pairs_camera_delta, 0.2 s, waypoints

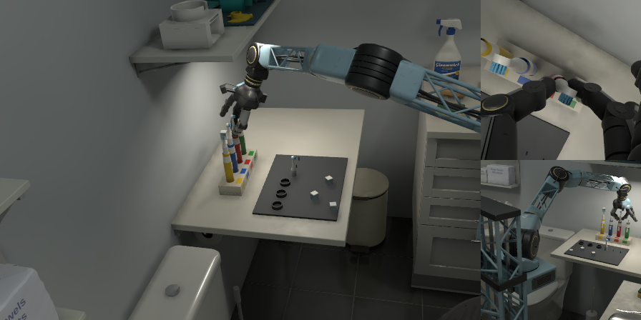R -18 -114 1689, -32 79 52, -17 -59 79, 12, tips 0 -18 175, 30 95 176, 0 17 178, -30 103 174. Base. Camera 1800, -12 -84 -52

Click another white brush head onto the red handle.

position x=+0 y=+1 z=+1 rotation rx=+0.0 ry=+0.0 rz=+0.0 grip=+1 thumb thumb_x=+0 thumb_y=-1 thumb_z=+0 index index_x=+0 index_y=+0 index_z=+0 middle middle_x=+0 middle_y=+0 middle_z=-1 ring ring_x=+0 ring_y=-1 ring_z=+0 | base forward=+0 left=+0 turn_left=+0.0
